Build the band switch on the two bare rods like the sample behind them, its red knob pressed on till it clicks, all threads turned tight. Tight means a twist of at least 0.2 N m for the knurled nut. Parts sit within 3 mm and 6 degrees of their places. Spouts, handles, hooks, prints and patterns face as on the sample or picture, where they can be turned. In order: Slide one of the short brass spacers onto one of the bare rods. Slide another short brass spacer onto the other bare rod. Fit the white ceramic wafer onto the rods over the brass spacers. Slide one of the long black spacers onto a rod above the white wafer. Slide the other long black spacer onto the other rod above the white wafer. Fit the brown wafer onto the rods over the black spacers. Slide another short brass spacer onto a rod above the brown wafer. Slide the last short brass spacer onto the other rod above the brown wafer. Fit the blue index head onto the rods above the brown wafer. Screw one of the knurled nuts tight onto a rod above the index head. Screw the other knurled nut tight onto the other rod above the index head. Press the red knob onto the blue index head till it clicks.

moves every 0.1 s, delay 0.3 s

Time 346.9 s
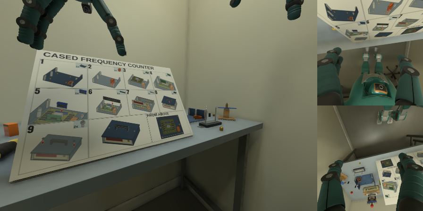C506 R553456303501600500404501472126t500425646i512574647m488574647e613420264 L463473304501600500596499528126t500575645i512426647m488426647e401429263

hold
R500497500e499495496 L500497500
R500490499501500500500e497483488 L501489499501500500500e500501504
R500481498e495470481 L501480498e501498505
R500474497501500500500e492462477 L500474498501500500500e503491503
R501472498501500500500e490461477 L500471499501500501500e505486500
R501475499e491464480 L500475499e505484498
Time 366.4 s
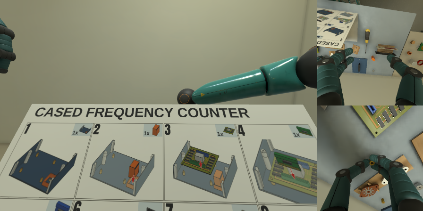C506 R527557344500600500433500426000t500491645i512507646m488509647e586481301 L426485290500600501400500497079t500549645i512453647m488453647e388433225

R500449500
R500449499
R500449499
R500452500
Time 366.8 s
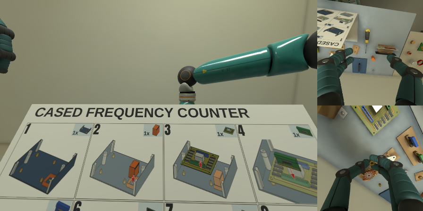C506 R527536344500600500433500426000t500491645i512507646m488509647e587471301 L426485290500600501400500497079t500549645i512453647m488453647e388433225

R500457500
R500467500
R500478500
R500489500
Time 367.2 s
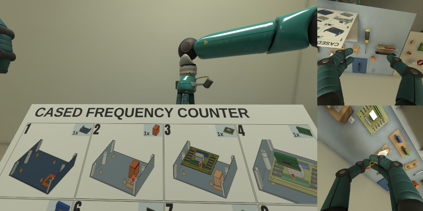C506 R527515344500600500433500426000t500491645i512507646m488509647e586462300 L426485290500600501400500497079t500549645i512453647m488453647e388433225

hold
hold
R500500500
hold
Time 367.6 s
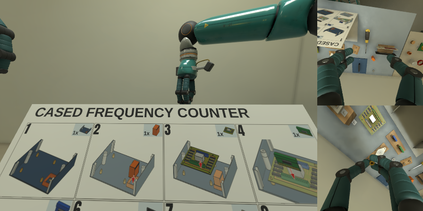C506 R527506344500600500433500426000t500491645i512507646m488509647e586459300 L426485290500600501400500497079t500549645i512453647m488453647e388433225

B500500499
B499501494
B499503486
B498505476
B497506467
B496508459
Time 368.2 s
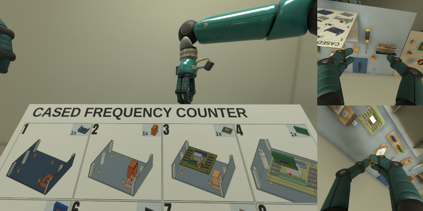C506 R527506344500600500433500426000t500491645i512507646m488509647e585459300 L426485290500600501400500497079t500549645i512453647m488453647e388433225

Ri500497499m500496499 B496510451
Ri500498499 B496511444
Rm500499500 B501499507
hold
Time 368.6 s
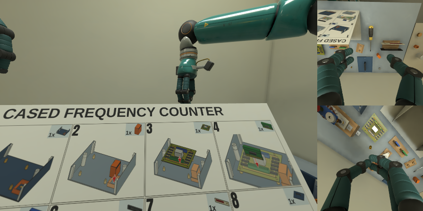C506 R527506344500600500433500426000t500494643i512505646m488504645e585459300 L426485290500600501400500497079t500549645i512453647m488453647e388433225

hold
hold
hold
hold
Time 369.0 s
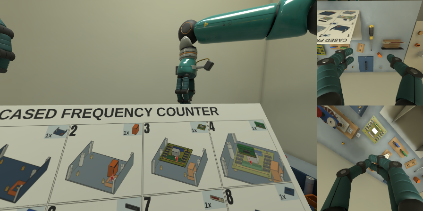C506 R527507344500600500433500426000t500494643i512505645m488505645e585459299 L426485290500600500400500497079t500549645i512453647m488453647e388433224

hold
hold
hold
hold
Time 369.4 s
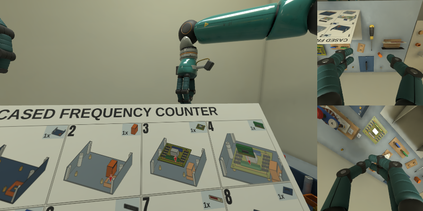C506 R527506344500600500433500426000t500494643i512505645m488505645e586459300 L426485290500600501400500497079t500549645i512453647m488453647e389433225

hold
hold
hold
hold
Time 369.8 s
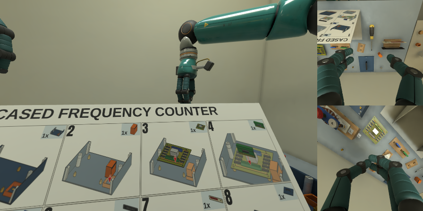C506 R527506344500600500433500426000t500494643i512505645m488505645e586459300 L426485290500600501400500497079t500549645i512453647m488453647e388433225

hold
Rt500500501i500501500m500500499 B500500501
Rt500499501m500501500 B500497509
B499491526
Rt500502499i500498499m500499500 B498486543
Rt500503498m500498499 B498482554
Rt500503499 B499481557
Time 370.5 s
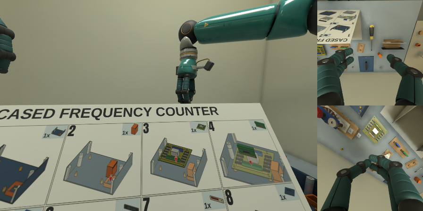C506 R527506344500600500433500426000t500494644i512506645m488505645e585459301 L426485290500600501400500497079t500549645i512453647m488453647e389433223

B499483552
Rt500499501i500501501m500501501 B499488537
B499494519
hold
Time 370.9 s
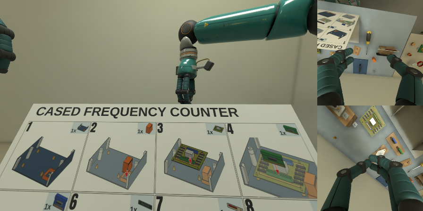C506 R527506344500600500433500426000t500495643i512505645m488505645e584459302 L426485290500600501400500497079t500549645i512453647m488453647e389433223

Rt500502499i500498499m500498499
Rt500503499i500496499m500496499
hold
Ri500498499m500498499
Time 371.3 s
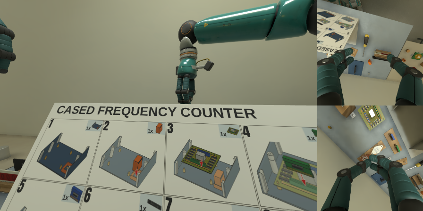C506 R527506344500600500433500426000t500494644i512506646m488506646e586459300 L426485290500600501400500497079t500549645i512453647m488453647e388433225

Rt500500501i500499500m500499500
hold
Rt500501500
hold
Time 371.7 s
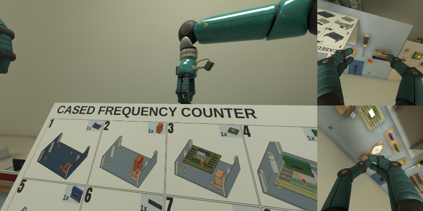C506 R527506344500600500433500426000t500495644i512504646m488504645e586459300 L426485290500600501400500497079t500549645i512453647m488453647e388433225

Rt500502499
R504503502500501500500t500499500i500501500m500501500
R510508504500503500500t500493500i500507500m500507500
R519515508500507501500t500487501i500512501m500512501
R528520511501511501500t500487501i500512501m500513501
R535526514501516501500
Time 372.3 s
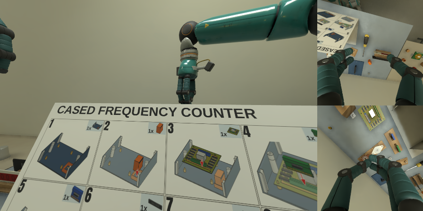C506 R529508345500600500431500427000t500493645i512506646m488506646e587460300 L426485290500600501400500497079t500549645i512453647m488453647e389433225

R538529516501519501500
R539530517501522502500
R540530516502524502500
R540530516502526501500
